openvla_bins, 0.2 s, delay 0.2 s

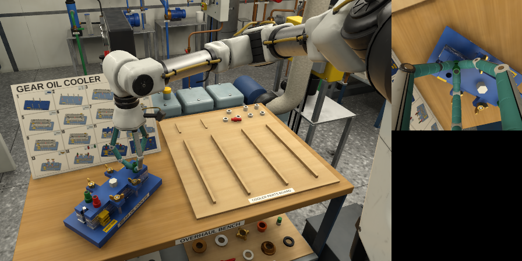R -175 103 800, -3 83 55, -48 47 -74, 8, tips 0 -11 199, 9 4 198, -9 5 198. Base. Camera 1483, 1 -83 -56

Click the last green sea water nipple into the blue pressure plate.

127 122 124 128 128 128 0 128 128 128 128 128 128 128 128 128 128 128 128
